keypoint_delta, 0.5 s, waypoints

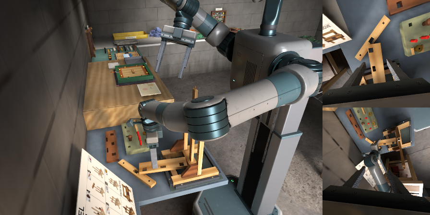R 20 297 774, -30 85 -44, 94 17 -29, 82. L -50 683 717, 3 100 0, -9 1 100, 80. Base. Camera 759, -1 50 86, 100 3 0

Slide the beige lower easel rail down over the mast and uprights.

R488517522512475442519479476 L539516502500501500499501500 B499499500
